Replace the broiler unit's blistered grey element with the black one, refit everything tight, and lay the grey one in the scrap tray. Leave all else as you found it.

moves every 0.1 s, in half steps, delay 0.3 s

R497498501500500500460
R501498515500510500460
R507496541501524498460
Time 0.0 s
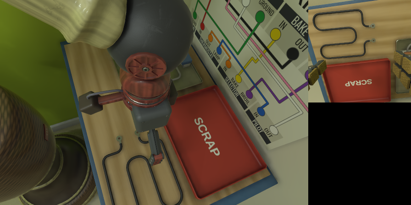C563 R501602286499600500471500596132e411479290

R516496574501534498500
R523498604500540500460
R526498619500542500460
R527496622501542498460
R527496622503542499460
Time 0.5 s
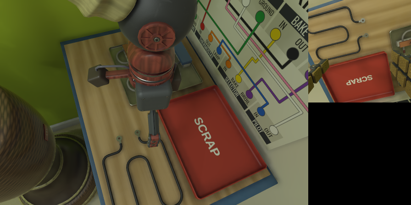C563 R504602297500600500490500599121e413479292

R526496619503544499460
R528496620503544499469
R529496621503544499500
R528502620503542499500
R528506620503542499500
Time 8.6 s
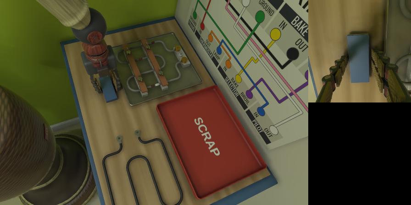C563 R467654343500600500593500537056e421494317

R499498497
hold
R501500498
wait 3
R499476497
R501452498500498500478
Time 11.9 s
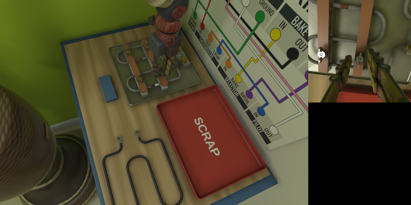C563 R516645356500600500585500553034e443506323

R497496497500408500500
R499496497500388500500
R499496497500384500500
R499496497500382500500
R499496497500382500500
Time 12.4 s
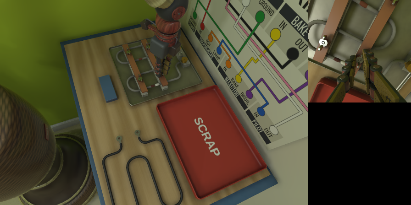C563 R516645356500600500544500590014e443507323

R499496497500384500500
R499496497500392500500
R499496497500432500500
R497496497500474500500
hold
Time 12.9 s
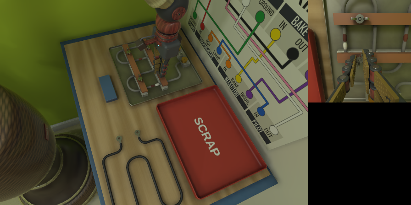C563 R516645356500600500450500587013e443507323

hold
R497496497500500500510
R497496497500500500508
hold
hold
hold
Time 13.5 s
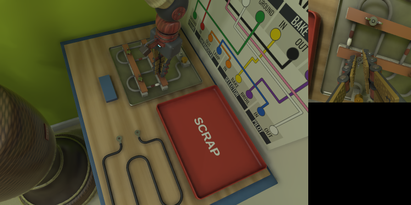C563 R516645356500600500434500575013e443507323

hold
R501494498
R499474497
R497458503500500500479
R491466526
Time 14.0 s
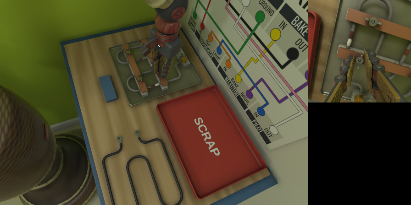C563 R516645356500600500434500575021e443507323

R486490546
R489502536
R497504514
R501514496
R497524490
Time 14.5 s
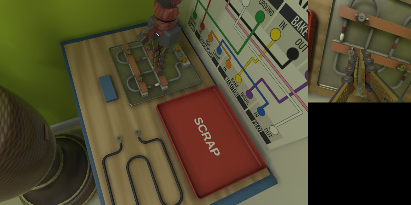C563 R514640363500600500433500575000e440504325

R478520477
R462504463
R467496448
R485494442
R508498441
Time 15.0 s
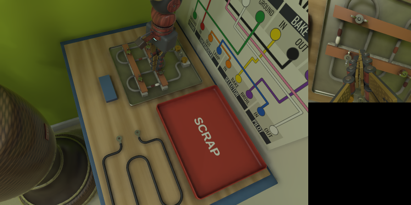C563 R512645361500600500434500575000e441506326

R530498451
R544498477
R551496505
R550496526
R546496538
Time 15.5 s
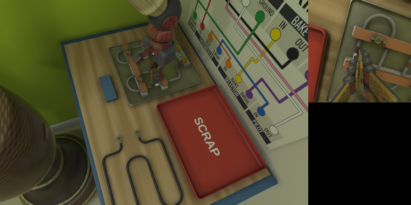C563 R512645347500600500433500575000e440503319

R535496546
R519494549
R492494546
R464496536
R446496521
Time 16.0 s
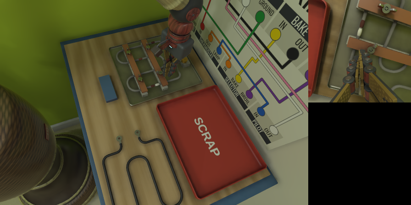C563 R525645357499600500433500575000e447510323

R438496501
R442498477
R453496460
R466498446
R487496440
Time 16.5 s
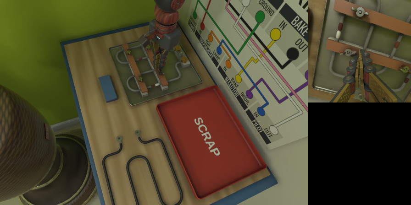C563 R514644363500600500433501575000e442507326

R511498440
R532496452
R544498477
R550496507
R551496529
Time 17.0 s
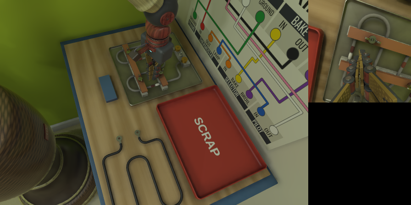C563 R510644349500600500434500575000e439502320

R547496540
R533496546
R517494546
R490494545
R468496537
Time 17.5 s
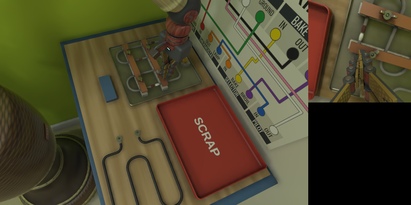C563 R524645354499600500434500575000e446509321

R469498521
R485498505
R497498497
hold
hold
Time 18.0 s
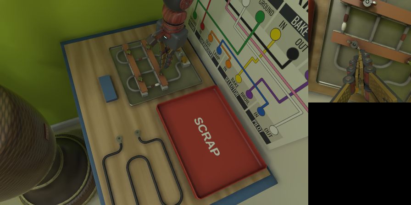C563 R520644364500600499434501575000e445510327

hold
R496494499
hold
R499494497
hold
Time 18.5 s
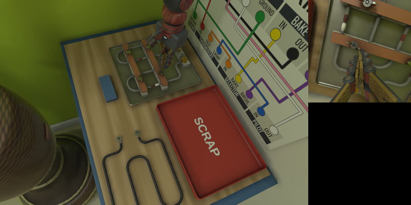C563 R521644363500600500434500575000e445510327

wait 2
R472496496
R448496492
R440496477
R451496459
R469498444
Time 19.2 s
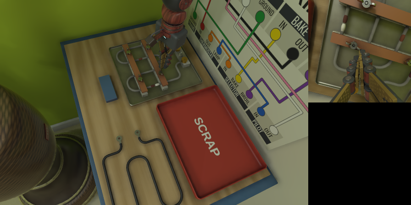C563 R519644363500600500434500575000e444509326

R490498439
R512498443
R531496454
R545496480
R552496508
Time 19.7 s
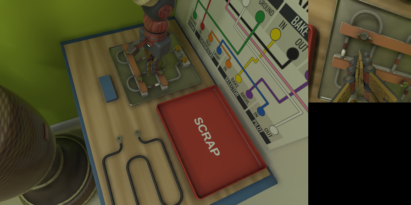C563 R508644353500600500434500575000e438502321

R551496529
R545496539
R533496546
R515496548
R488494547
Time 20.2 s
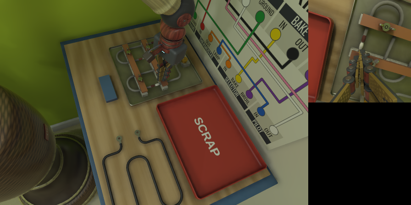C563 R520644350500600500433500575000e445507320

R461496537
R444496520
R437496497
R444496474
R456496457
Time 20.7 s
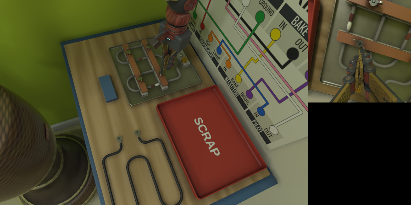C563 R522644363500600500433500575000e445510326

R471498445
R489498441
R512498443
R533496454
R547496481
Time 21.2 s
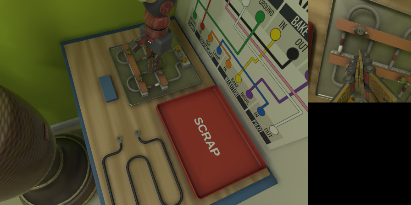C563 R509643356501600500434500575000e438503322

R552496510
R551496531
R545496541
R531496545
R518492545
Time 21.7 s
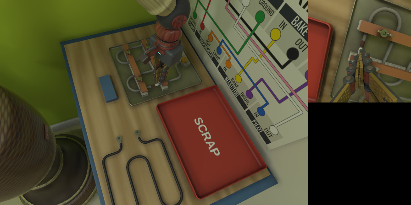C563 R517644348499600500433499575000e443505319

R506482530
R499472508
R487470493
R477474488502500501533
R461486484
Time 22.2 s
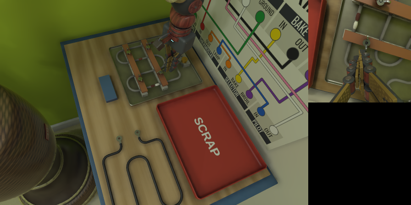C563 R525642360500600499434500575000e447510325

R450496480
R463498485
R484496492
hold
hold
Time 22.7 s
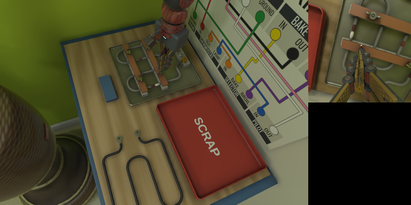C563 R518638357500600500434500575003e441504322

hold
hold
hold
hold
R499506497
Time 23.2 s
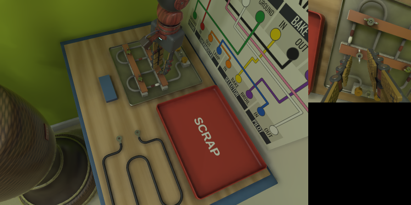C563 R516638356500600500434500575033e440503322

R498518499
R498524499
R499520497501500498476
R499512497
R499504497
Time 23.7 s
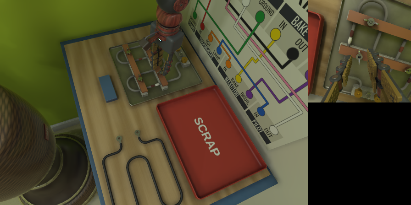C563 R516641356499600500434500575033e442505322

R499500497500500500500
R499498497500494500500
R499496497500456500500
R499496497500416500500
R498496499500398500500
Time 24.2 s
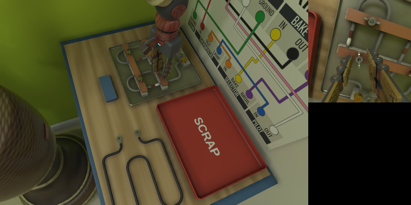C563 R516644356500600500434500575029e442506323

R496496499500394500500
R496496499500392500500
R496496499500392500500
R496496499500394500500
R496496499500394500500
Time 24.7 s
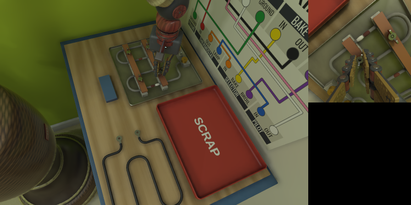C563 R516644356500600500401500513013e442506323

R496496499498394499500
R496496499498394499500
R496496499500394500500
R497496497500400500500
R497494497500438500500
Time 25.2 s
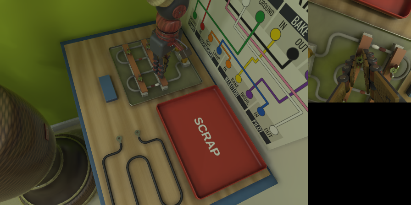C563 R516644356500600500435500424013e442506323

R497492497500478500500
hold
hold
hold
R497486497
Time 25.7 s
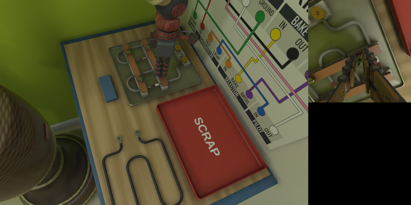C563 R516644356500600500497500400013e442506323

R496476494500504500500
R492468480500528500500
R487470464502558501500
R482480449502578501500
R479492440499588502500
R480498438499592502500
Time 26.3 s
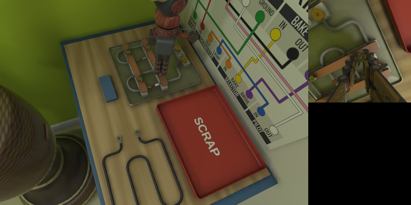C563 R515640355500600500489500401013e440503321

R479498440500594500500
R477498439500594500500
R477500439500594500500
R477506439499592502500
R478510441499592502500
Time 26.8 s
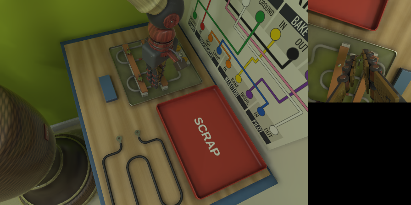C563 R510638340500600500420500440013e435498313

R481518445500588500500
R480526448500578500500
R485538459498558499500
R490544473498536499500
R494542487500516500500
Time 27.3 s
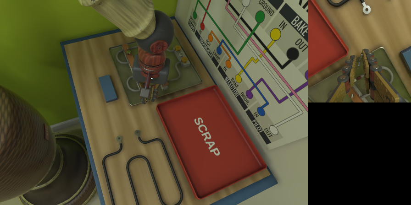C563 R505641325500600501402500521013e433496306

R497532497500504500500
R498520499
R498512499501500498519
R496506499
R496502499
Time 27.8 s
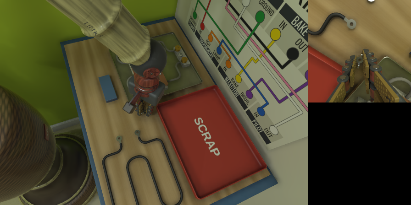C563 R502652318500600500413500550013e438501305

Re519502507
hold
R501498498
hold
hold
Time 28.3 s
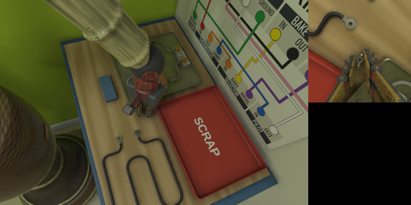C563 R502654318500600500413500550018e439501305

hold
R498474499
R497452501500504500500
R499436515500530500500
R497436533499558502503
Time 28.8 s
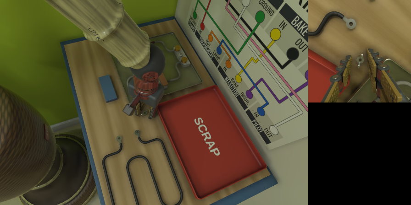C563 R502654318500600500413500550032e439501305

R501444568500578500503
R501462598502588501503
R500478614502592501503
R500490619502594501500
R499496616502594501500
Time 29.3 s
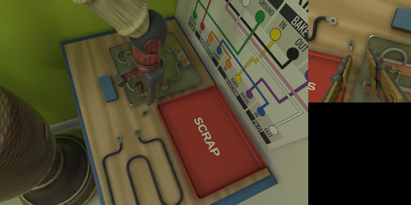C563 R503639329501600500445501583032e432495307

R501496617502592501500
R499496616502592501500
R500496614503592499500
R501498606503588499500
R499498593504580499500
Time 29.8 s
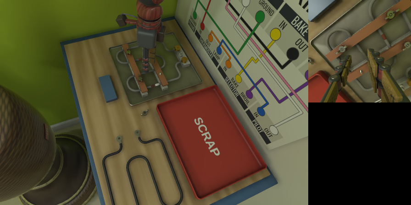C563 R503638362500600499528501596035e433498322

R500500566504560499500
R500502536503536499500
R499502515503516499500
R499500504503506499500
hold
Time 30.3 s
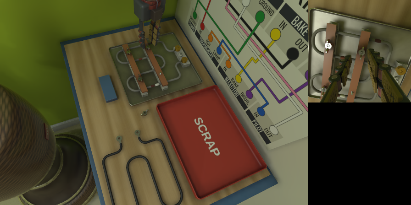C563 R504638386500600499583501556035e435505336

hold
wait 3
R499496496
hold
hold
hold
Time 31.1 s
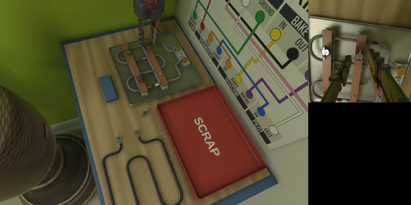C563 R504639388500600500585500552035e435506337

R499508497
R498520495
R498524495
R499520497500500500472
R499512497
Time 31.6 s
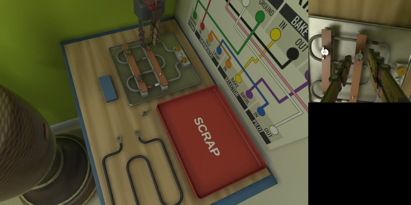C563 R504640387500600500585500552035e435506337

R499506497
hold
R499496497500492500500
R499496497500452500500
R499496497500408500500
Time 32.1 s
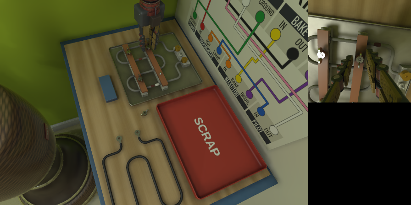C563 R504645387500600500585500552026e437509338

R499496497500388500500
R499496497500384500500
R499496497500382500500
R499496497500382500500
R499496497500384500500
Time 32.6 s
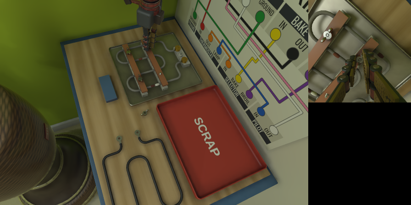C563 R504645387500600500534500594013e437509338

R499496497500392500500
R497496497500432500500
R497496497500474500500
hold
hold
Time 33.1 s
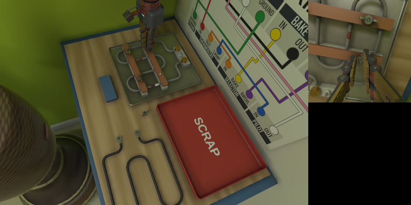C563 R504645387500600500437500578013e437509338

R497496497500500500510
R497496497500500500508
hold
hold
hold
hold
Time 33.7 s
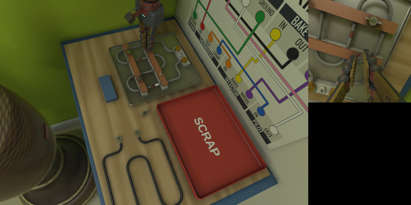C563 R504645387500600500433500575014e437509338

R501494498
R499474497
R497458501500500500479
R491466525
R486488546
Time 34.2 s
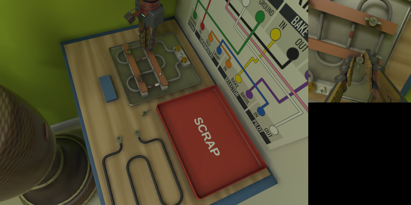C563 R504644387500600500433500575021e436508338

R489502538500500500500
R495504513
R499514496
R495524490
R478520479
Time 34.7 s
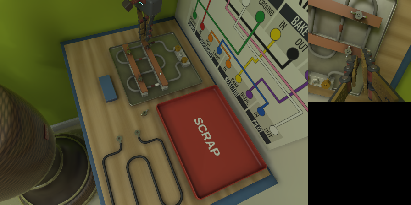C563 R502641395500600499434500575000e435508341

R463504466
R469494451
R483494439
R509498439
R532498452
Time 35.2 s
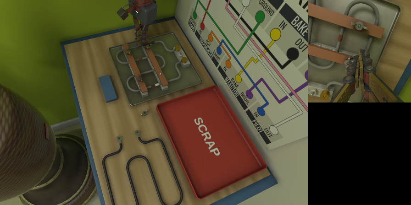C563 R497644389500600500433500575000e434507340

R546498478
R551496505
R550494526
R546496538
R533496546
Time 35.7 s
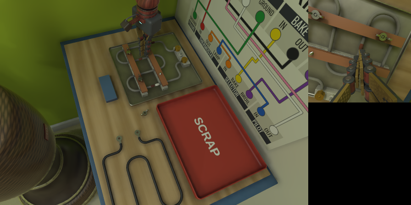C563 R503645379499600500433499575000e436506334

R519494547
R492494546
R465496539
R446496521
R438496501
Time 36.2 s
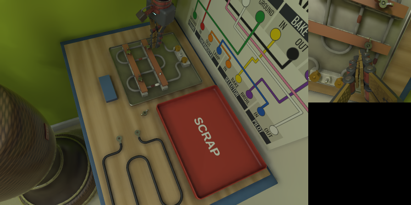C563 R512644391499600499433500575000e441514341

R440496477
R451496459
R468496446
R487496440
R512496441
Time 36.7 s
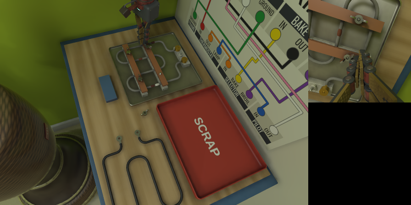C563 R499644392501600500433501575000e435509341

R532498452
R544498477
R550496507
R551494529
R547496540
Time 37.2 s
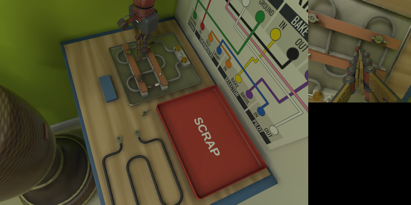C563 R500644378500600500433500575000e434505334

R533496546
R517494546
R490494545
R468496537
R470496523
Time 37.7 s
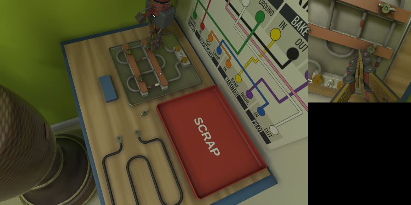C563 R512644388499600499433500575000e441512338

hold
hold
hold
hold
R472496496
